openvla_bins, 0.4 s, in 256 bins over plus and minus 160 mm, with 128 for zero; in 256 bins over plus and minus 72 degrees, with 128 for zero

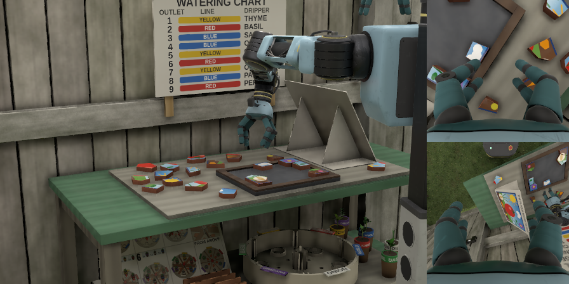R 512 -394 1818, 1 97 23, -99 4 -12, 112, tips 19 -66 131, 19 66 131, -19 66 131, -19 -66 131. L 132 1 1948, -18 97 -14, -87 -9 48, 56, tips 19 36 131, 19 -36 131, -19 -36 131, -19 36 131. Base. Camera 545, -1 -97 -23

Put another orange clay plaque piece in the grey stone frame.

128 128 128 128 128 128 255 128 128 128 128 128 128 128 128 128 128 128 128 123 127 130 129 134 129 127 128 128 128 128 128 128 128 128 128 128 128 128 128 128 128
